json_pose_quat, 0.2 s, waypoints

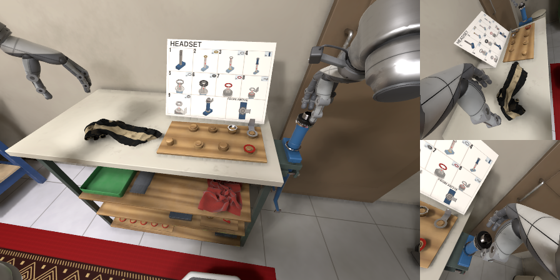R 544 -238 153, 0 1 -100, 98 -21 0, 56, tips 13 15 134, 26 87 136, 7 86 135, -11 43 71. L 554 481 177, 0 0 -100, -64 77 0, 81, tips 11 -2 134, 25 -100 136, 7 -100 135, -11 -100 131. Base. Head 5 42. Camera 137 8 390, 74 7 -67, 9 -100 0
{"right": {"position": [0.544, -0.238, 0.153], "rotation": [0.002, -0.779, -0.627, -0.001], "gripper": 0.056, "thumb": [0.013, 0.015, 0.134], "index": [0.026, 0.087, 0.136], "middle": [0.007, 0.086, 0.135], "ring": [-0.011, 0.043, 0.071]}, "left": {"position": [0.554, 0.481, 0.177], "rotation": [0.001, -0.341, 0.940, 0.001], "gripper": 0.081, "thumb": [0.011, -0.002, 0.134], "index": [0.025, -0.100, 0.136], "middle": [0.007, -0.100, 0.135], "ring": [-0.011, -0.100, 0.131]}, "base": [0.000, 0.000, 0.000], "head": [0.088, 0.732]}

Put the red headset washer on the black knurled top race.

{"right": {"position": [0.544, -0.238, 0.189], "thumb": [0.012, 0.014, 0.134]}, "left": {"thumb": [0.011, -0.001, 0.134], "index": [0.025, -0.100, 0.135]}, "base": [0.000, 0.000, -0.001]}
